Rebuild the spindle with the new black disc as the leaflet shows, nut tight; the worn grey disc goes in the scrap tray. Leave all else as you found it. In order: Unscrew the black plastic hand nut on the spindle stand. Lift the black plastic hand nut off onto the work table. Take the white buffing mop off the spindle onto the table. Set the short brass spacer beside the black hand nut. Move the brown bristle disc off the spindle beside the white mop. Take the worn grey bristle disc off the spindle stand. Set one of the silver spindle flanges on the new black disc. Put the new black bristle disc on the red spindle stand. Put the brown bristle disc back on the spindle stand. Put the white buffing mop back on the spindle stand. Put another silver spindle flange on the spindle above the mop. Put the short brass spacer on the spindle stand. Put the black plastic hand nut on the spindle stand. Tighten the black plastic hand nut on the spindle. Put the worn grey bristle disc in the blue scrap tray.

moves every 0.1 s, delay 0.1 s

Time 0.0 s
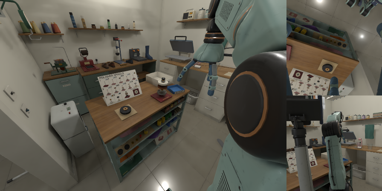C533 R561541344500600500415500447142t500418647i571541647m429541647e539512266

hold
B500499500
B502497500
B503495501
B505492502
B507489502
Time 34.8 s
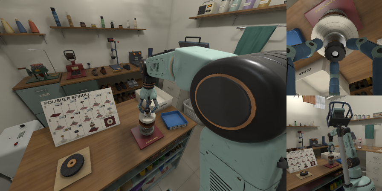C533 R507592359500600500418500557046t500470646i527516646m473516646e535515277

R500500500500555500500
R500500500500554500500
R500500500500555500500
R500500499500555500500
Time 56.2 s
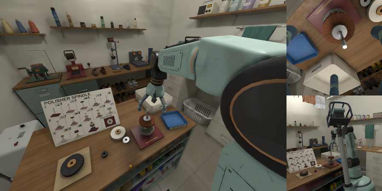C533 R513582354491599507423489562130t500427646i563536646m437537647e539512266

R491500485500504500500
R485499474500506499500i489494500m510494500
R479500465499509499500t500504500i489494500m510494500
R476500459498510499500t500503500i489494500m510494500
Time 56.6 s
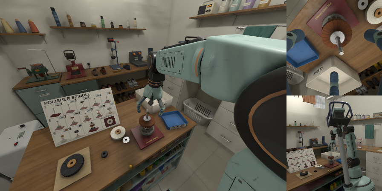C533 R509582348492599508426489567107t500439647i552530646m446531647e541511261

R475500456498511499500t500504500i489494500m510494500
R475501457498512499500t500507500i490494500m510494500
R474503457498512499500t500509500i490494500m510494500
R476513460498512500500t500509500i490494500m510494500
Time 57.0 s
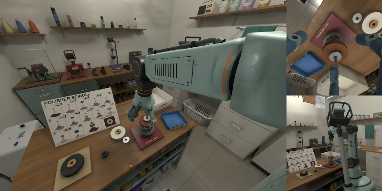C533 R498583330495600507438492578085t500444647i540523646m458524647e548510252

R479525465498513500500t500509500i490494500m511494500
R484536473497513500500t500512500i496497500m510494500
R490544483497512500500t500512500i496497500m505497500
R494548489497512500500t500512500i497498500m504498500
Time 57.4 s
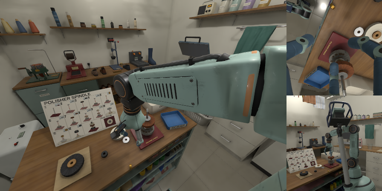C533 R489593314498600506454494589059t500456647i529517647m470517647e553510253

R495549491498512500500t500504499i494497498m507496498
R495549491498511500500t500515495i478488491m522487490
R495549491498511500500t500505499i494497498m507496498
R495548492499511500500t500516495i485491493m515492493
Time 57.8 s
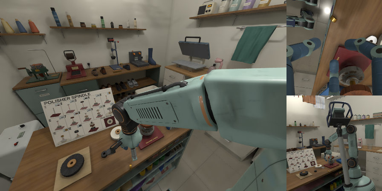C533 R487614310499600502471498596037t500469645i521512644m480511644e547511260

R495546492499510500500t500496503i511506505m488507505
R496537493499508500500
R498526495499506500500
R499513497
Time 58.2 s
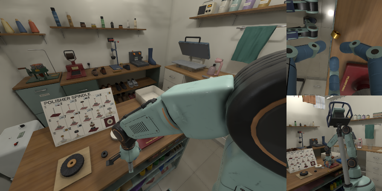C533 R485634307501600500485500599033t500473646i520512645m480511645e537513268

R500505499500501501500
hold
hold
R500501500t500501500
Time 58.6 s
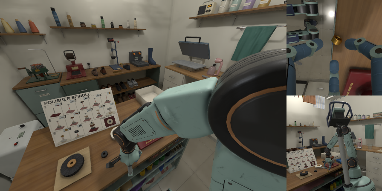C533 R485637306500600500488500599043t500470647i525514647m475514646e535513270

R498506500500498500500
R497512500500495500500
R497516499
R499516499
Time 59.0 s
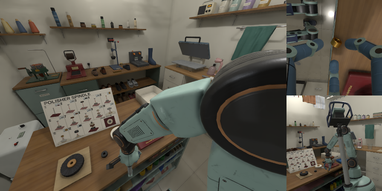C533 R484640306500600500485500599042t500471647i525514647m475514646e533514271

R500514500
R500511500
R500506500
R500502500
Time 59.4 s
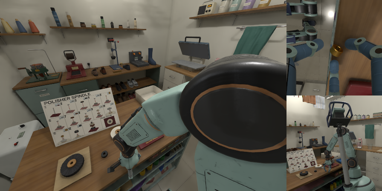C533 R484646306500600500484500599042t500471647i525514647m475514646e529516275

hold
hold
R500501500t500505500i495497500m504498500
R501502500
R501502500t500505500m504498500
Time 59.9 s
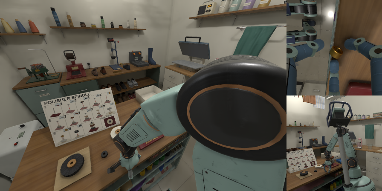C533 R484647306500600500484500599038t500474647i523513647m476514647e528516275

Rt500505500i495497500m504498500
Rt500505500i495497500m504498500
Rt500505500i495497500m504498500
Rt500505500i495497500m504497500
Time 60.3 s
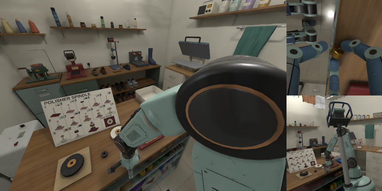C533 R484647306500600500484500599026t500480647i518510647m481511647e528516275

Rt500505500i495497500m504497500
Rt500505500i495497500m504497500
R500500500500499500500t500505500i495497500m504498500
Rt500505500i495497500m505498500
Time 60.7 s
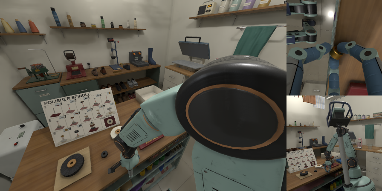C533 R484647306500600500484500599014t500486647i512507647m485508647e528516275

R500500500500500500500t500505500i495497500m505498500
Rt500506500i495497500m505497500
Rt500500499i499500499m505497499
Rt500505497i494496496m505497497
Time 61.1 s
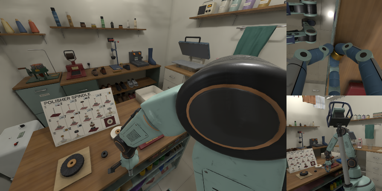C533 R484647306500600500483500599006t500490648i509505648m489506648e528516275

Rt500509494i488493492m510494493
R499499501m509495494
R496493504500498500500t500508496
R492487509500494500500m510494494
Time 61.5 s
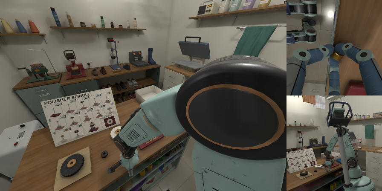C533 R484647306500600500483500599005t500491646i508505647m490506647e528516275

R484482516500487500500
R478479521500481500500
R474484522500475500500
R472490521500470500500
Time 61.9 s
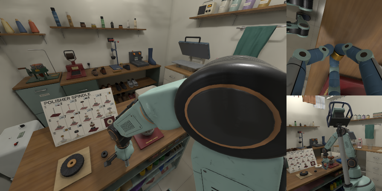C533 R476639313500600500461500592005t500491646i508505647m490506647e528516275

R471496520500467500500t500508496i487493492m511493493
R471499520500466500500t500509495i486492491m513493492
R471500519500466501500t500510495i485492490m514492491
R471500519500466501500
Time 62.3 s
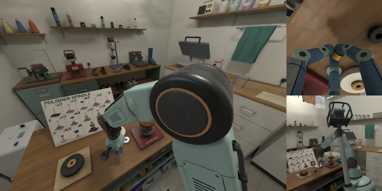C533 R463637322501600500422501562004t500491646i508504647m490506647e520520281

R471500519501466500500i485492491
R470500519501466500500
R470499519500466501500
R471500519500467501500
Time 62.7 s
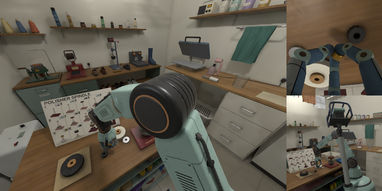C533 R451637330501600500401501516004t500491646i508504647m490506647e511526287

R471501520500466501500
R473503518500467500500
R477509515501474500500
R482515512501482501500
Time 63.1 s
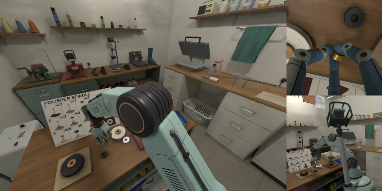C533 R439638338501600500405501467004t500491646i508504647m490506647e502534293

R487517509500487501500t500508496i487493492m513493492
R491517506500491501500t500507497i488494493m511494493
R495515503501495500500i489495494m511494494
R498511501t500507497
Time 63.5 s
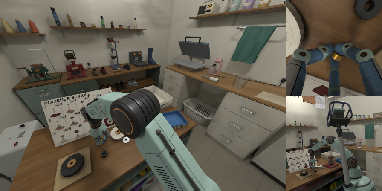C533 R433645341500600500413500451005t500491646i508504647m490506647e496541297

R500506500
R500502500500500501500
Ri488494493m511494493
hold
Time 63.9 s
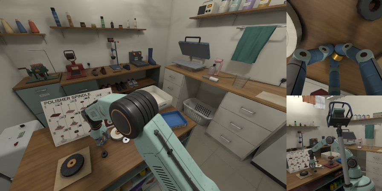C533 R433647342500600500413500451005t500491647i508505647m490506647e495542297

hold
hold
R500501500t500505497i491496495m508495495
Rt500502499i497499498m503498498
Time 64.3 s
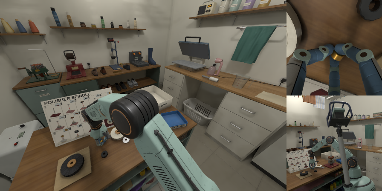C533 R433647342500600500413500451005t500491647i508505647m490506647e495542297

Rt500499500i501501500m499501500
Rt500497500i503502500m497502500
R500501500t500495500i505503500m495503500
Rt500482500i516509500m485509500
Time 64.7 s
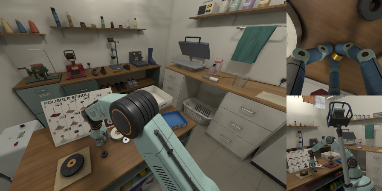C533 R433647342500600500413500451009t500488647i510506647m488507646e495542297

Rt500476499i522513499m484509500
Rt500476499i522513499m486508500
Ri516509498m493504500
R500500501t500500501i502501500m495502500
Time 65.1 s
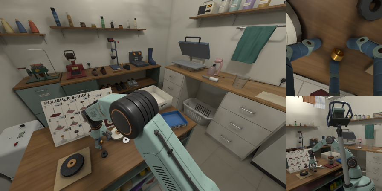C533 R433648341500600500413500451053t500464646i531518646m474516646e495542297

R502497504t500506501i495497501m497501501
R503494508t500507501i493496502m499500501
R501493509m502499500
R499495508t500502500
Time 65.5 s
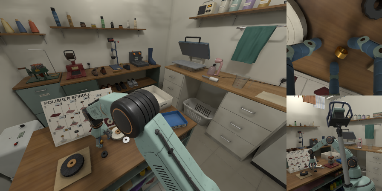C533 R434646344500600500413500451050t500468647i529517647m470517647e496542298

R498497507m502499500
R497498506
R497498505
R497498504
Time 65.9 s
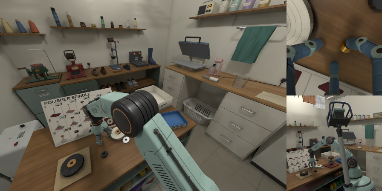C533 R433644347500600500413500451047t500469647i527516647m473516647e495543299

R497498505
R496499505
R496499505
R497498505
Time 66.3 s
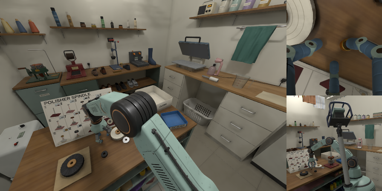C533 R431644349500600500413500451047t500469647i527516647m473516647e494545300

R498496505
R498494504
R499495502
R499498501
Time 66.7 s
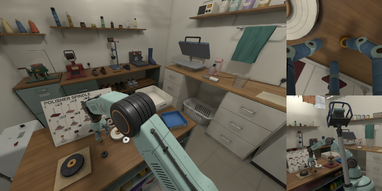C533 R430642350500600500413500451047t500469647i527516647m473516647e494546301

hold
hold
R503490496
R506478493500501500500t500494500i505503500m495503500
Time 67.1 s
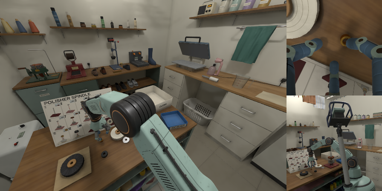C533 R430641350500600500413500451047t500469647i527516647m473516647e494546301

R513468492500504500500t500482500i515509500m485509500
R521464494500507500500t500471500i525514500m475514500
R532464499499513500500t500470500i527516500m473516500
R540466504499518499500i519511499
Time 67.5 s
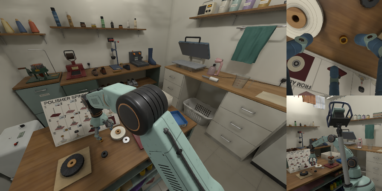C533 R437627348499600501409500458089t500446647i545526648m455526647e500537296

R543469506499520499500
R543469507500520499500m497502499
R543469507500520499500
R543469507499520499500
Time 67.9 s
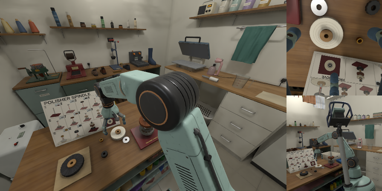C533 R456613351499600500401500486119t500432647i558534647m442534647e513527291

R544468507499520499500
R544468507500520499500
R543469507500520499500
R543469507500520499500
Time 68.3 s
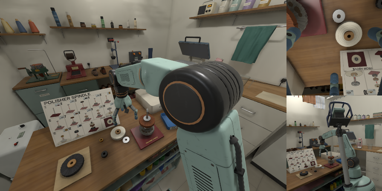C533 R475599354499600500401499517120t500432647i559534647m441534646e524520285

R543469507500520499500
R543470507500520500500
R544475507500521500500
R542483506499520499500
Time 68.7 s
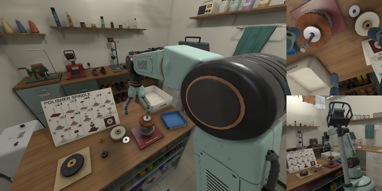C533 R494586357499600500411499546120t500432647i559534647m441534646e532516279

R532494505499515499500
R521503504500509499500
R510505502500504499500
hold
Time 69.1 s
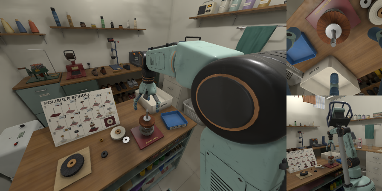C533 R507584359499600499422500563120t500432647i559534647m441534646e535515277

R500500500
hold
R500502500
R499512500
R498524499501500499500
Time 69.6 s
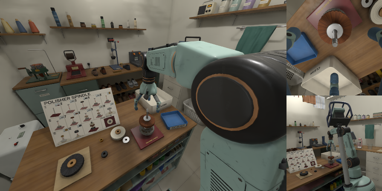C533 R507585359500600499422500563120t500432647i559534647m441534646e535515277

R499536499
R500543500
R500544500
R500542500
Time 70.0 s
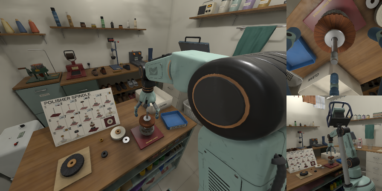C533 R507599359501600500422500563120t500432647i559534647m441534646e535516279

R500532499
R500520499t500508500i496497500m504497500
R500510500
Rt500506500i496497500m505497500
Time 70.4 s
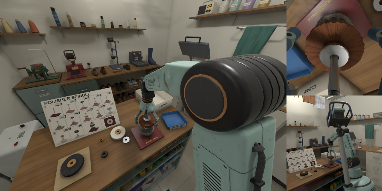C533 R506613358501600500422500563118t500434647i558533647m442534646e533517283

Rt500501500i495498500m505497500
Ri495498500m505497500
Ri495498500m505497500
Rt500502500i495497500m505497500
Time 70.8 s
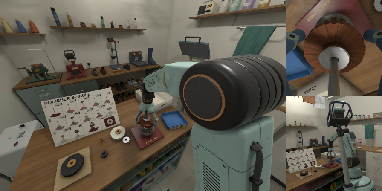C533 R506614359501600500422500563105t500439647i552530646m448530646e533517283

Rt500503500i495497500m501500500
Rt500504500i500499500
Rt500504500
Rt500501500
